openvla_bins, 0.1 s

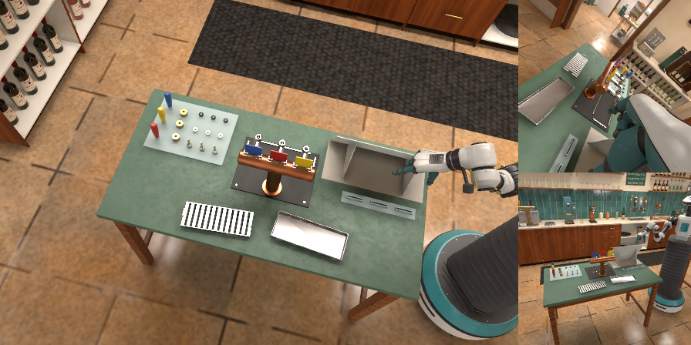R 492 17 1372, -17 41 90, -96 -29 -5, 71, tips 15 -12 123, 15 105 124, 6 43 75, -10 40 66, -22 40 59. Base. Camera 1552, 6 -45 -89

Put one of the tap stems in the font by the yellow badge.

128 128 128 128 128 128 189 128 128 128 128 128 128 128 128 128 128 128 128 128 128 128 117 113 132
